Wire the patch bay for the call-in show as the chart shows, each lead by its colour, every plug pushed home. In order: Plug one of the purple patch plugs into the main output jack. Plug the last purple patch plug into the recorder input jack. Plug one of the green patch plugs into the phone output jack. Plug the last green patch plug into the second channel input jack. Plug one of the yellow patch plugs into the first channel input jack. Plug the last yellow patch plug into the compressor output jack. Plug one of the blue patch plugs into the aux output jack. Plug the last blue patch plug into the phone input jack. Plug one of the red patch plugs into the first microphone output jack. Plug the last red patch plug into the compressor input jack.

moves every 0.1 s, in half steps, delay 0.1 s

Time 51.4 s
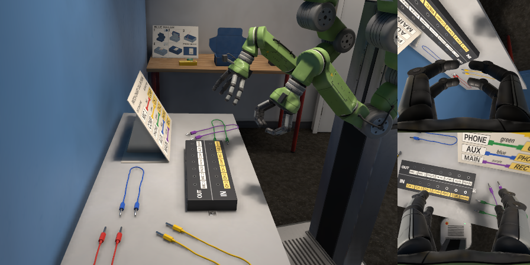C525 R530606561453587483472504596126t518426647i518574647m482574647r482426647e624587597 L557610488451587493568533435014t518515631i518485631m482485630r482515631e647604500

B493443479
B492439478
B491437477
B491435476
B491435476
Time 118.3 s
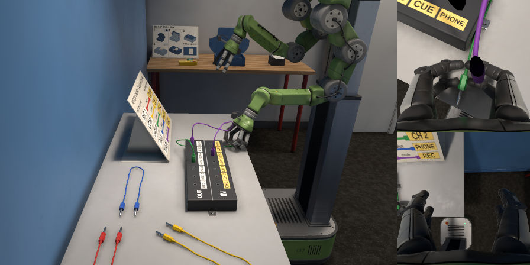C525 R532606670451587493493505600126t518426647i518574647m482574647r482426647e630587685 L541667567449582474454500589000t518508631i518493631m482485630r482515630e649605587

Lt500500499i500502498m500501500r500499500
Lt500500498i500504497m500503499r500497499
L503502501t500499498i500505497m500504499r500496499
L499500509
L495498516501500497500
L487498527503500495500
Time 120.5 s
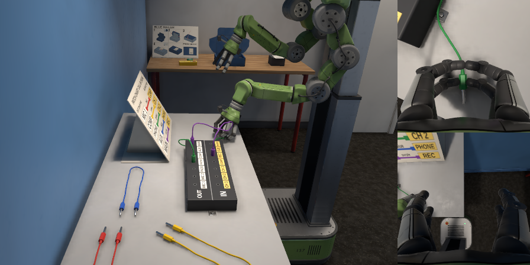C525 R532606670451587493493505600126t518426647i518574647m482574647r482426647e630587685 L531668588458588479455500589000t518508630i518495630m482486630r482512629e633606585

Lt500502500i500498500m500501500r500501500
Lt500508501i500490501m500497501r500505501
Lt500512502i500485501m500495501r500507501
L502502499500500500500t500510500i500486500m500494501r500507501
Lm500494501r500505501
Lm500495501r500504501
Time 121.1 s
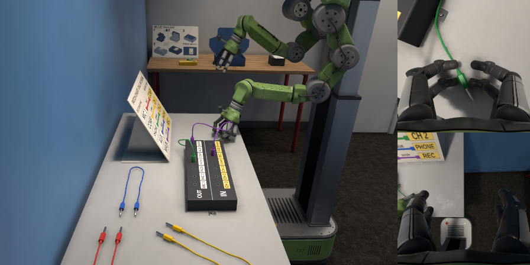C525 R531606671451587493493505600126t518426647i518574647m482574647r482426647e630587685 L531668588458588479455500589022t518520631i518481631m482482630r482518630e633606585

Li500499500m500496501
L502498499r500503501
L502484499t500499500i500501500
L499468498501500497500
L497460497508500485500m500501500r500499500
L495460497514500472500m500502500
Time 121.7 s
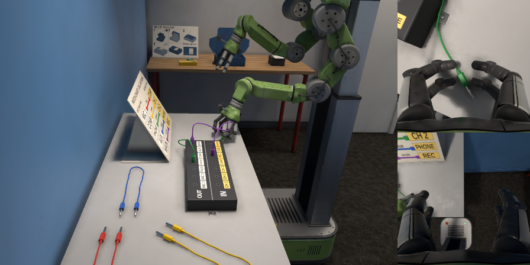C525 R531606670451587493493505600126t518426647i518574647m482574647r482426647e630587685 L531665588459589479455500589024t518520630i518480630m482478631r482522631e633605585

L491464497518500463500
L488472495519500461500r500499500
L485476492520500462500
L484482490517500467500
L484486490513500475500
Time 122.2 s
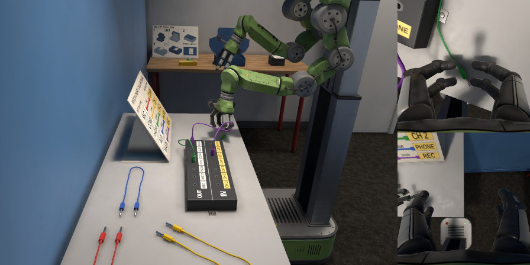C525 R531606671451587493493505600126t518426647i518574647m482574647r482426647e630587685 L530657587487599494454500589024t518520630i518480630m482480631r482520631e615600587

L487492493507500483500
L495496497504500492500
hold
L502498499
L502498499
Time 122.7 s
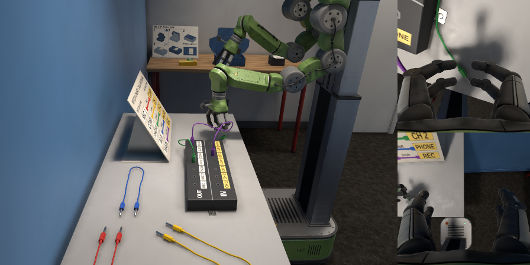C525 R531606670451587493493505600126t518426647i518574647m482574647r482426647e630587685 L527656586500600500454500589024t518520630i518480630m482480631r482520631e605596586

hold
hold
hold
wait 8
R501498497507488502500t500506500i500495500m500495500r500505500 L502476499
R503498495513476502500t500511500i500489500m500489500r500511500 L504452501
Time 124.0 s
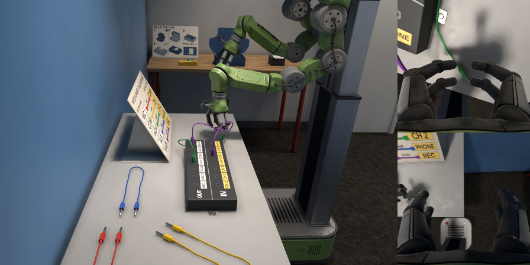C525 R531606670451587493493505600126t518426647i518574647m482574647r482426647e630587685 L527656586500600500454500589024t518520630i518480630m482480631r482520631e605596586

R505498494520464504500t500511500i500489500m500489500r500511500e497500499 L504426501500500508500e513488500
R505498494526454504500t500509500i500489500m500489500r500511500 L504412501501500516500e525490501
R504498492528450504500t500507500i500489500m500489500r500511500 L506402500501500525500e535490499
R506498492528448504500t500506500i500489500m500489500r500511500 L507402502503500529500
R506498492529448506500t500505500i500489500m500489500r500511500 L507404502501500531500
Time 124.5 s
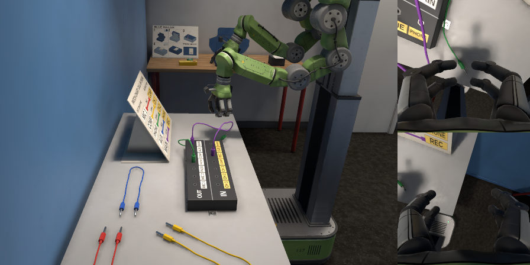C525 R532605669451587493460485591102t518441647i518558647m482558647r482442647e630587685 L527636586488599501455494589023t518520630i518480630m482480631r482520631e610593586

R506500494529450506500t500506499i500489499m500489499r500511499 L507402502502500533500
R505500496526454504500t500507500i500489495m500489495r500511495 L509404501501500531500
R505500496522460504500t500508500i500488490m500488490r500512490 L513406502501500531500
R505500496518468503500t500509499i500487485m500487485r500513485 L523420507502500527500
R506498498513478502500t500509495i500489488m500489488r500511488 L533442511502500520500
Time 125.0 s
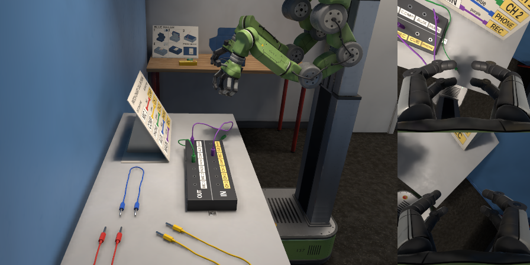C525 R533606667450587492428464559073t518451647i518540642m482540642r482460642e629590685 L529611587460591502459480589023t518520630i518480630m482480631r482520631e622591586

R504498499t500509492i500490493m500490493r500510493 L533478511500500513500
Rt500509489i500490498m500490498r500510498 L525506507
Rt500511488i500489499m500489499r500511499 L514512504
Rt500510492i500489500m500489500r500511500 L504506501
Rt500508496i500495500m500495500r500505500
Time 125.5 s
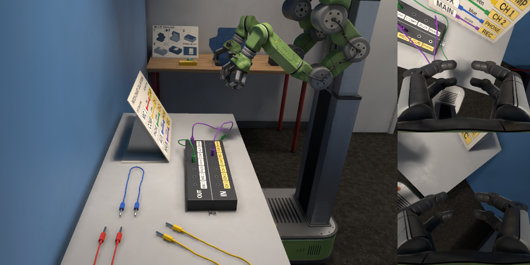C525 R533605667450586492423460549041t518467635i518523631m482523631r482477631e629590685 L535605589450587502461475589023t518520630i518480630m482480631r482520631e631592586

Rt500508499i500496500m500496500r500504500
Rt500509500
Rt500503499
Rt500503498i500492497m500492497r500508497
Rt500502500i500499500m500499500r500501500 B500502500
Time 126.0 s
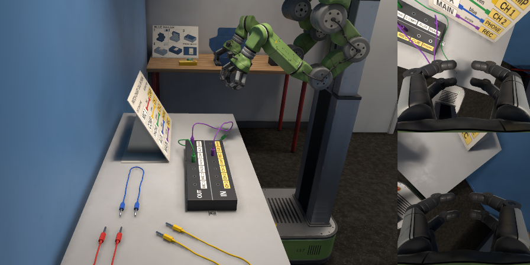C525 R533606667450587492423460549021t518479631i518516631m482516631r482484631e629590685 L535605589450587502461475589023t518520630i518480630m482480631r482520631e631592586

Rt500503500i500498499m500498499r500502499 B500505500
Rt500508498i500493497m500493497r500507497 B501510500
Rt500503500i500502501m500502501r500498501 B502515500
B502521500
B502526500
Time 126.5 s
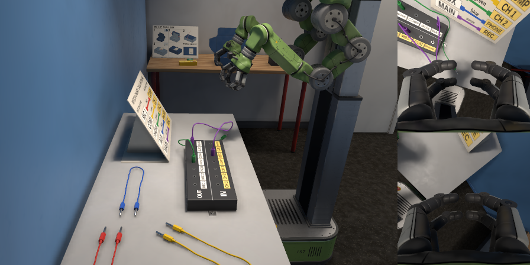C525 R533606664450586492423460550008t518486629i518510628m482510628r482490628e629590682 L535605586450587502461476589023t518520630i518480630m482480631r482520631e631592582

B502531500
B503535500
B503539501
B504544501
B504548500
